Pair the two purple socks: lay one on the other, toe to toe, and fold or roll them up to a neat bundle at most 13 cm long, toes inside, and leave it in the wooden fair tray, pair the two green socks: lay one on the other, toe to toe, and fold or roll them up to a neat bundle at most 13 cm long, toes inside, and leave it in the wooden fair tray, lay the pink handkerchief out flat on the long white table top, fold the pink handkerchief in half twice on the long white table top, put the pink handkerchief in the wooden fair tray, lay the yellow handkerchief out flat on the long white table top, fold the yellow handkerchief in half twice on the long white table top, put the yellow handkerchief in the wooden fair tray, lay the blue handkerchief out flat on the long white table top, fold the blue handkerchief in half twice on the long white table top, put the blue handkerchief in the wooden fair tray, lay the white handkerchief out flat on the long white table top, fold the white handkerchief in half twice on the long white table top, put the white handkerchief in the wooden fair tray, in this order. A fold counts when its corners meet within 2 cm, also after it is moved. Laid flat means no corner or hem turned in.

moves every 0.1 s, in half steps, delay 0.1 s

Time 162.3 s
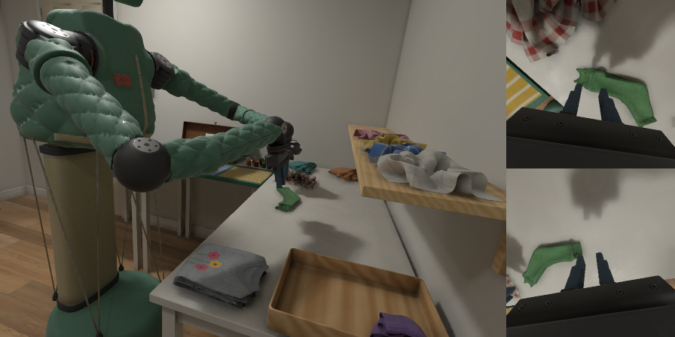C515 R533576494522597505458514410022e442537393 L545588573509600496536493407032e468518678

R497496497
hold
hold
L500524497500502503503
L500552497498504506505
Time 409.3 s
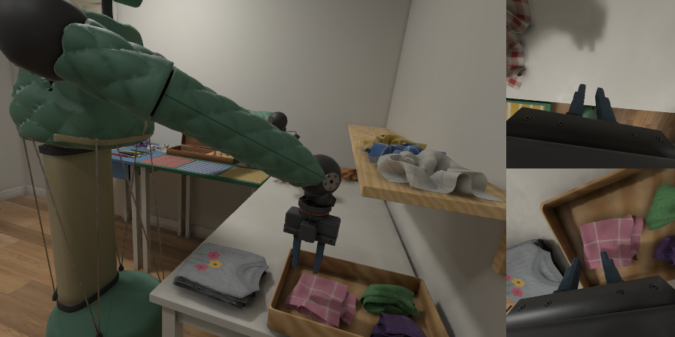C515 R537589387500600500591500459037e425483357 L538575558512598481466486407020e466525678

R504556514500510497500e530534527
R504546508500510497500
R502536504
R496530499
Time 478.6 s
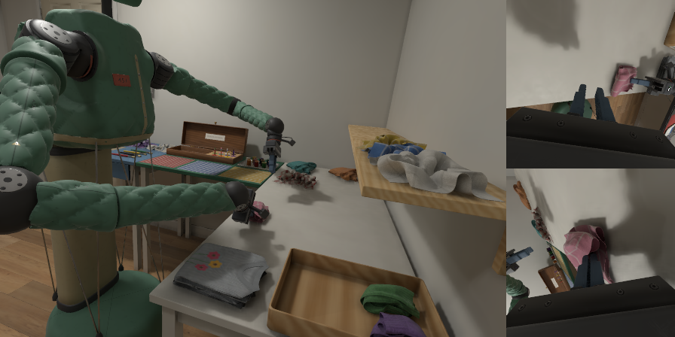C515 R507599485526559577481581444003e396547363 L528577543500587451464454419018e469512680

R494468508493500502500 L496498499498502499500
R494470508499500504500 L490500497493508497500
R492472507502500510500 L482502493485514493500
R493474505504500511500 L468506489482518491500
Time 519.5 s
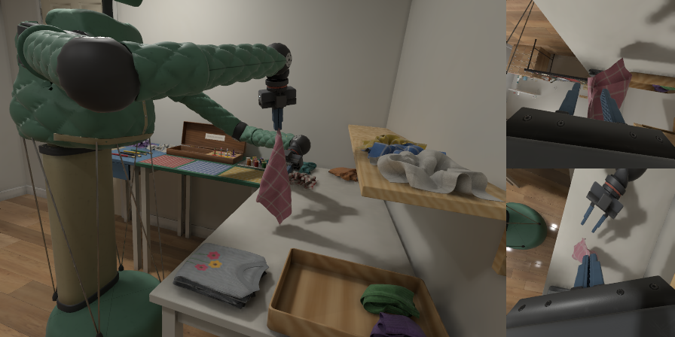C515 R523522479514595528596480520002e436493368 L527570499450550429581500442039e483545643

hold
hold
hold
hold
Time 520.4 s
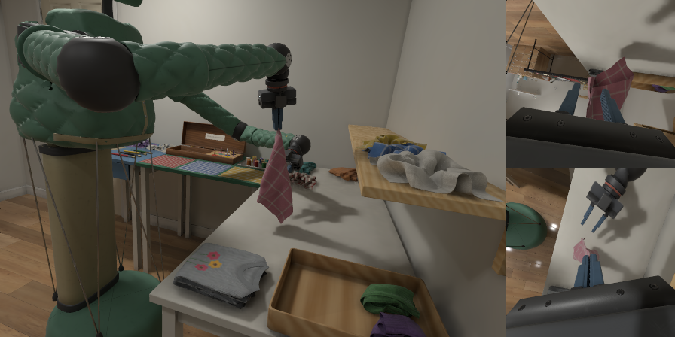C515 R523522479514595528596480520002e436493368 L527570499450550429581500442039e483545643

hold
hold
hold
hold
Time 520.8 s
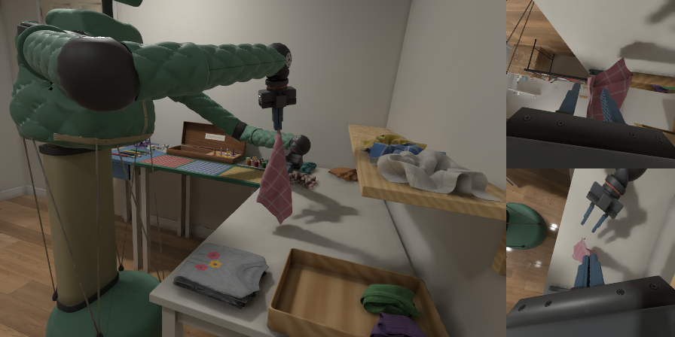C515 R523522479514595528596480520002e436493368 L527570499450550429581500442039e483545643

hold
hold
L489506486496500505492
L479514472491500508483
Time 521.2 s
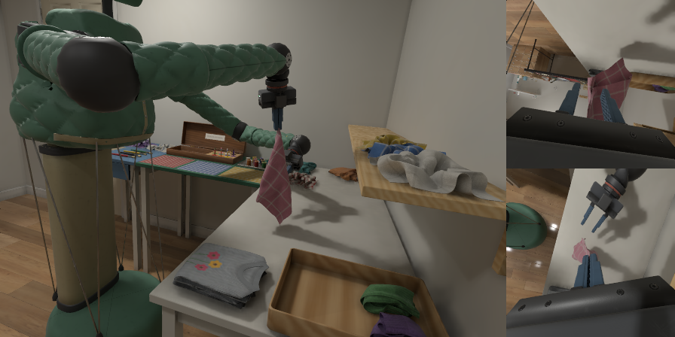C515 R523522479514595528596480520002e436493368 L527571498449549429581500442039e483546642

L475518467488500508500
L478514470489500507500
L480512471493500505500
L482512475
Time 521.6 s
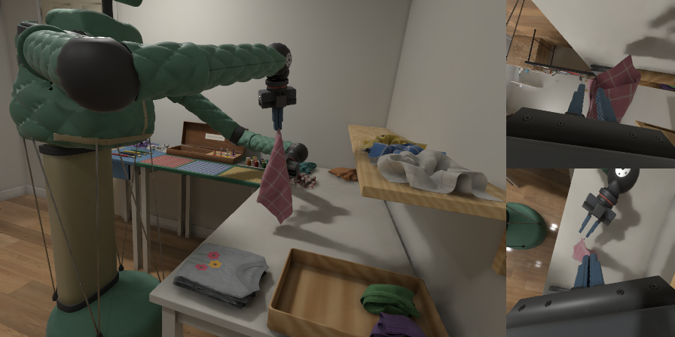C515 R523522479514595528596480520002e436493368 L523574492447541426581500442022e481551639

L480510476
L480508476500500500497
L484506482
L490504487
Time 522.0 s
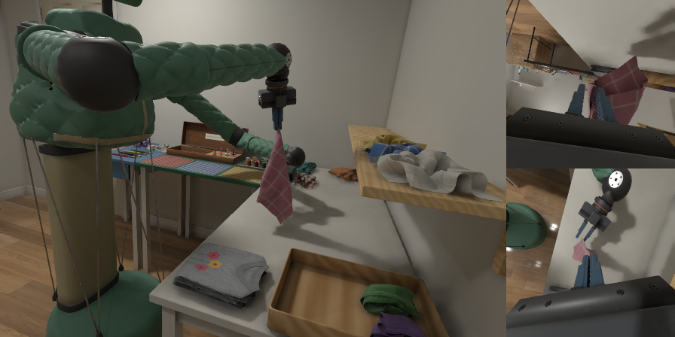C515 R523522479514595528596480520002e436493368 L519577488447540426581500442022e481554636

hold
hold
L497498500501500498494
hold
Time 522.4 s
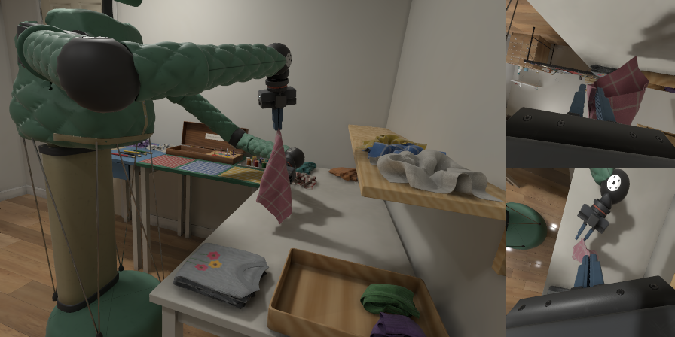C515 R523522479514595528596480520002e436493368 L519578487447541426581501442013e481554635

L497496500500500500500
L498496499500500500495
hold
hold
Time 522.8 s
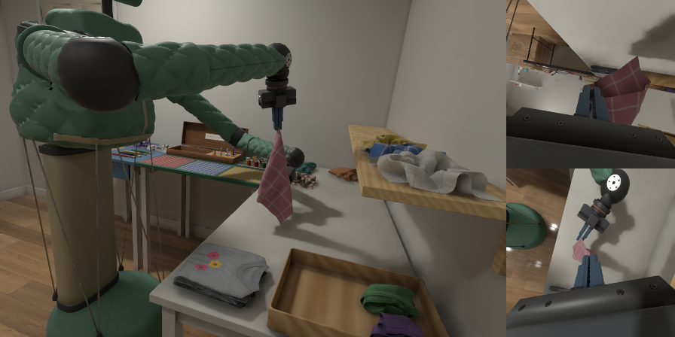C515 R523522479514595528596480520002e436493368 L519578487447541426581500442006e481554635

hold
L497496500500500500495
hold
hold
L497498497
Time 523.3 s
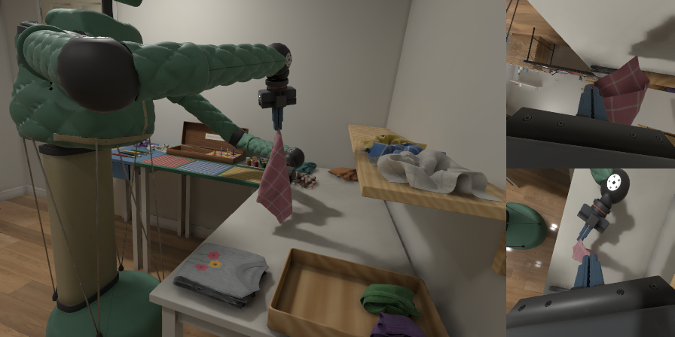C515 R523522479514595528596480520002e436493368 L519577487447541426581500442002e481554635

hold
hold
hold
R485504496506504499500 L501486527508498491500
R475512493513510500500 L506472553514494480500
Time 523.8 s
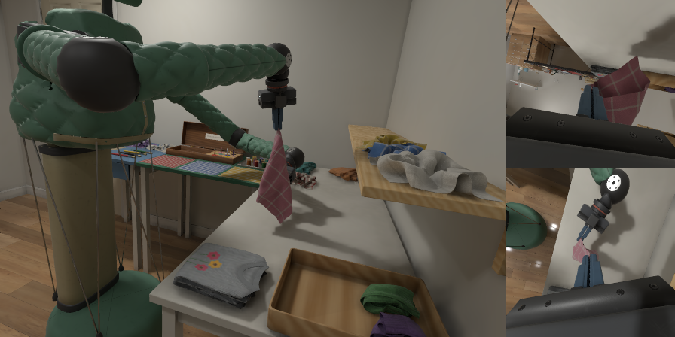C515 R523522479514595528596480520002e436493368 L518578487447541426581500442002e481554635

R469516491516514500500 L508464566519494474500
R469516493516514500500 L502466561520494475500
R470518496514512501500 L500466557519494477500
R470520499516512503500 L498466557519494477500
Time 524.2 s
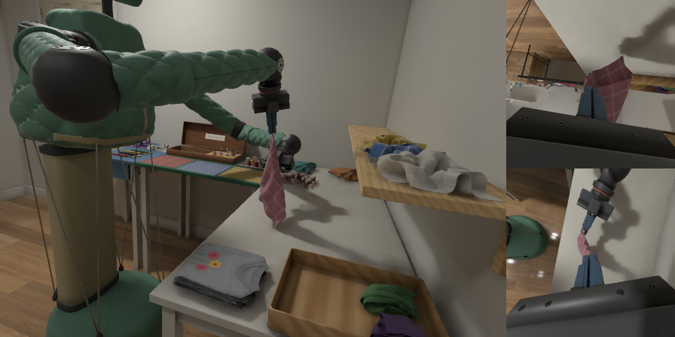C515 R517526478517591537597478508002e427500361 L520571500460559430584493446002e481540651

R471518505516512500500 L494464555519494479500
R467518506514514498500 L492458555519492479500
R462516508514514498500 L486454553521490481500
R458516510514514498500e469524485 L481450552519490482500
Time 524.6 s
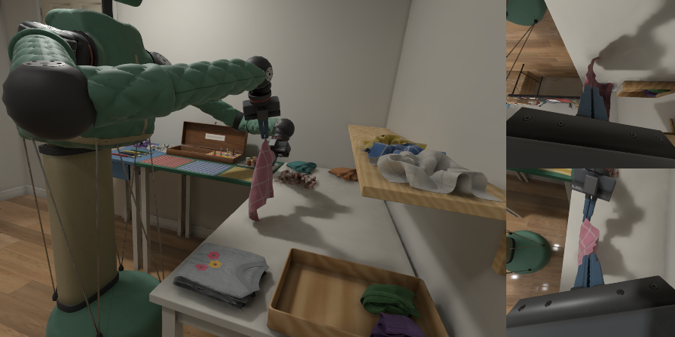C515 R512530478520588544598478498002e422505359 L520565511471572437585488448002e480531659

R458516510513514497500 L477450551519492482500
R459516513513514497500 L475454550521492484500
R457520515514514498500 L473458550522490482500
R456520513514514498500 L472462547519490482500
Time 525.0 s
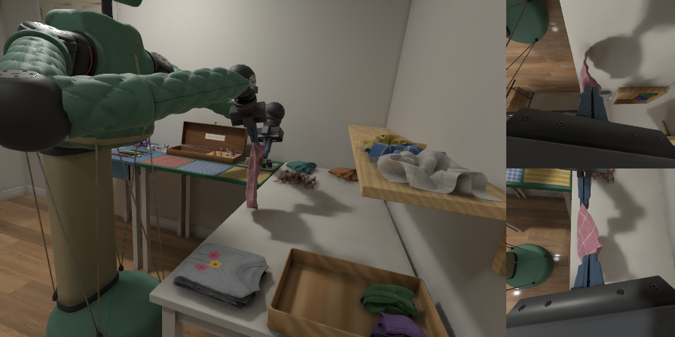C515 R503534482527582550596478484002e413511354 L515554523488585448587484453002e477517671

R457520512514514498500 L472472541519490482500
R456522513513514500500 L469482539521490484500
R453530516510512500500 L463492537519492489500
R448536520509508502500 L460500537518494497500
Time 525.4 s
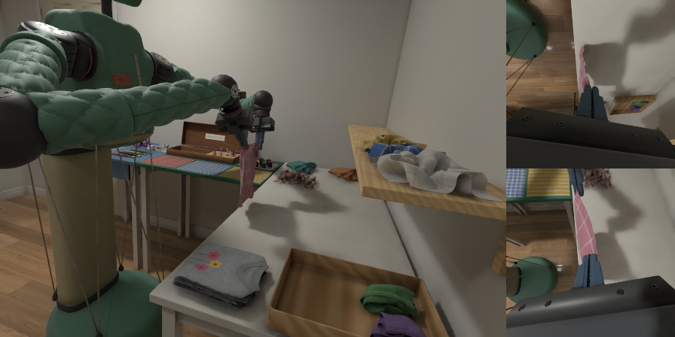C515 R495538484532578554594479474002e406516352 L510550531501591459588480456002e475512675

R444540522507506503500 L455506536518494499500
R444542522509504505500 L455510530517494498500
R456544516509504505500 L463512524517494498500
R471544510508506506500e479526501 L476514520517496501500
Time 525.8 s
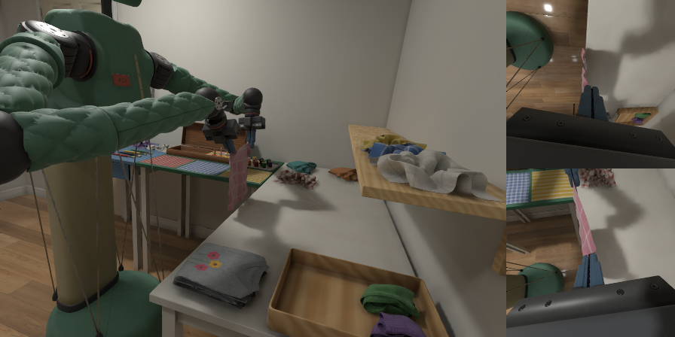C515 R483548489533574558593484467002e398526352 L500551540505596472589483458002e473510678

R501540498505504509500 L505520504515498507500
R531536487506502515500 L533526491510498513500
R557534477506500518500 L558532480507500516500
R571532472506500518500 L569534476507500516500
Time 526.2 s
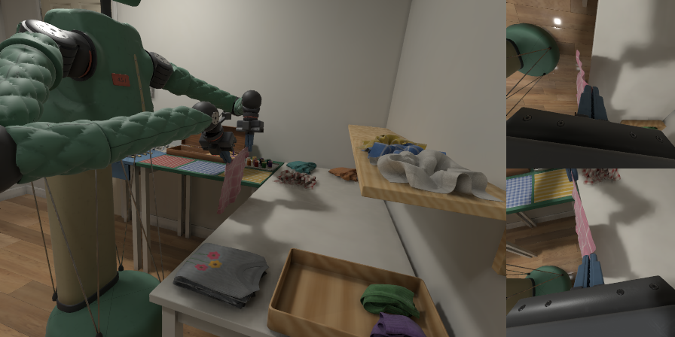C515 R485557489529574561593493465002e399529353 L503556540499598481591493459002e478514671

R568532473503500513500 L566534476506500512500
R560532477502500507500 L559532478503500505500
R554530477502500504500 L553530481503500503500
R553530479 L553530481503500503500e527520457
